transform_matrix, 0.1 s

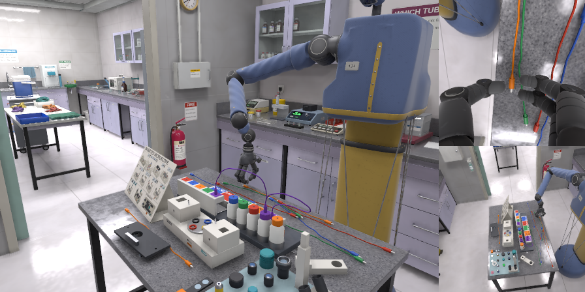R 396 -474 41, 0 0 -100, 100 -6 0, 23, tips 0 -23 158, 15 22 160, -15 23 159. Base. Camera 1671 472 690, -71 -65 -27, -67 74 -1
matrix: 0.063 0.998 -0.003 0.396 0.998 -0.063 0.001 -0.474 0.000 -0.003 -1.000 0.041; gripper: 0.023; thumb: 0.000 -0.023 0.158; index: 0.015 0.022 0.160; middle: -0.015 0.023 0.159
base: 0.000 0.000 0.000

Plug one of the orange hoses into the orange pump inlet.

matrix: 0.075 0.997 0.004 0.397 0.997 -0.075 -0.002 -0.470 -0.001 0.005 -1.000 0.026; gripper: 0.017; thumb: 0.000 -0.017 0.156; index: 0.015 0.018 0.158; middle: -0.015 0.019 0.158
